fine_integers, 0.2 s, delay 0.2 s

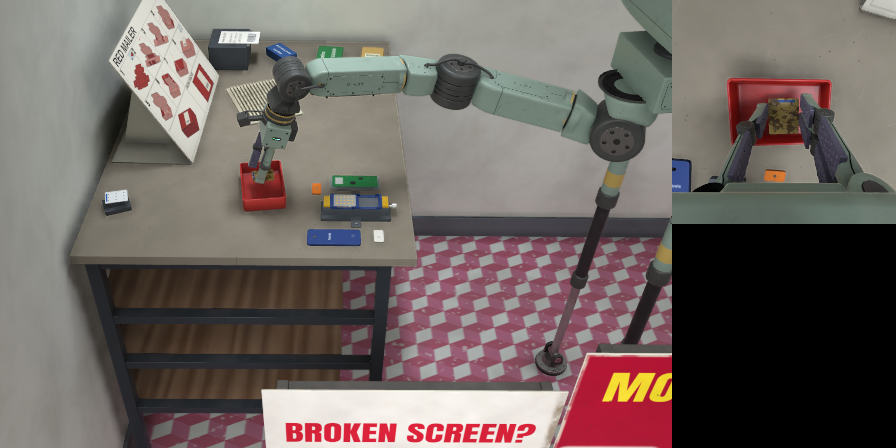R 988 -121 64, 30 -8 -95, 0 -100 9, 40. Base. Camera 1027 1230 1034, -12 -76 -64, -99 14 1
98840,-12121,6378,30196,266,4677,3999,0,0,0

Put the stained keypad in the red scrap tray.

98861,-11998,5419,30161,262,4729,3858,-1,0,0
